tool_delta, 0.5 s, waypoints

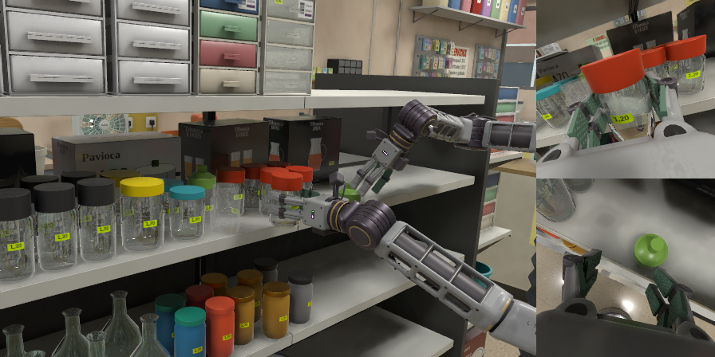R 280 292 1312, -46 85 24, 59 9 81, 83. L 52 278 1074, -68 1 74, 74 0 68, 68. Camera 1435, 1 21 98, 100 -4 0

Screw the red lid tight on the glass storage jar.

R531546484511511468500 L496484574501501500491
